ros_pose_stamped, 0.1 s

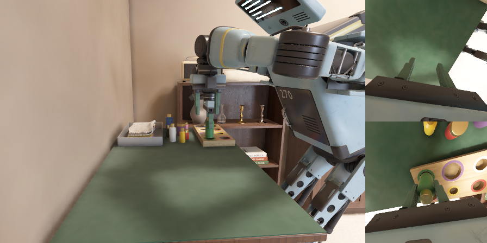R 430 -138 95, 0 0 -100, -1 -100 0, 39. L 498 153 213, 0 -1 -100, -99 -10 0, 55. Base. Camera 643 915 338, -8 -98 -21, -100 8 0
right_pose: {position: {x: 0.4296, y: -0.1378, z: 0.0954}, orientation: {x: 1.000, y: -0.003, z: -0.001, w: 0.002}}
right_gripper: {position: 0.0387}
left_pose: {position: {x: 0.4985, y: 0.1527, z: 0.2126}, orientation: {x: 0.742, y: -0.670, z: 0.001, w: 0.003}}
left_gripper: {position: 0.0552}
base: {forward: 0.0000, left: 0.0000, turn_left: 0.000}

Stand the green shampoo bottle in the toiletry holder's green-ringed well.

right_pose: {position: {x: 0.4301, y: -0.1377, z: 0.0913}, orientation: {x: 1.000, y: -0.003, z: -0.001, w: 0.002}}
right_gripper: {position: 0.0362}
base: {forward: 0.0001, left: -0.0001, turn_left: 0.000}
